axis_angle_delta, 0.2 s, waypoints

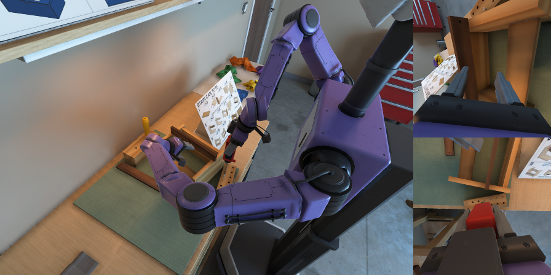R 351 57 267, 25 4 -97, 17 -98 0, 46. L 525 90 166, -23 -70 -68, 39 58 -72, 56. Base. Camera 218 633 874, 27 -66 -70, -89 -45 9

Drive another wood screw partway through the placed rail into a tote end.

right position: 0.0 0.0 0.1; gripper: 3.6
left position: -0.4 0.6 1.0; rotation: 0.73 -0.59 -0.35 11.4
base: 0.0 0.0 0.0
